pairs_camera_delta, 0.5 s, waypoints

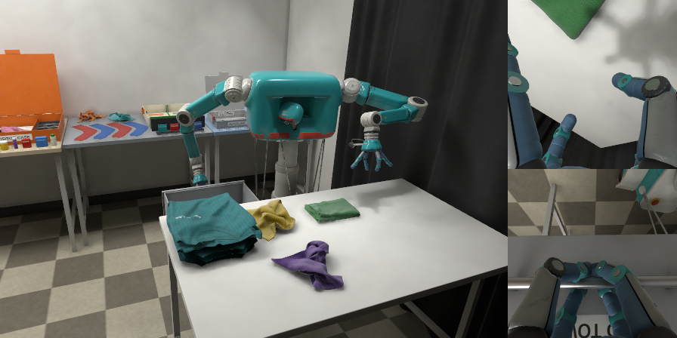R -275 155 2041, 22 94 -25, 86 -31 -40, 0, tips 0 -7 119, 2 0 121, 0 7 122, -6 0 122. L 520 -4 1646, 3 100 6, -27 -4 96, 60, tips 0 37 123, 95 0 110, 0 -37 123, -95 0 110. Base. Camera 1615, 3 -92 -39

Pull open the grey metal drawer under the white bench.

R: position x=-4 y=-6 z=+12 rotation rx=+1.0 ry=-0.1 rz=+0.1 grip=-1 thumb thumb_x=+0 thumb_y=+14 thumb_z=-10 index index_x=-28 index_y=+0 index_z=-26 middle middle_x=+0 middle_y=-30 middle_z=-25 ring ring_x=+30 ring_y=+0 ring_z=-26 | L: position x=+0 y=+0 z=+0 grip=+1 thumb thumb_x=+0 thumb_y=+0 thumb_z=+0 index index_x=+2 index_y=+0 index_z=-2 middle middle_x=+0 middle_y=+0 middle_z=+0 ring ring_x=-2 ring_y=+0 ring_z=-1 | base forward=-1 left=+0 turn_left=+0.0
